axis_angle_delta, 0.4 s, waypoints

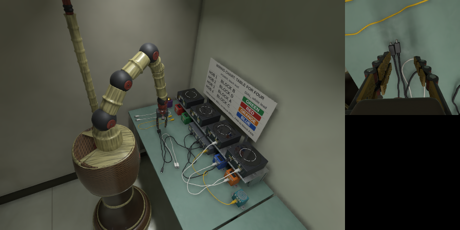R 439 276 88, 1 4 -100, 99 -14 1, 50. Base. Camera 124 -779 1164, 27 71 -65, 95 -30 7

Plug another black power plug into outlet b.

position: -1.0 0.6 -1.5; rotation: 0.08 0.17 0.98 2.5
base: 0.0 0.0 0.0
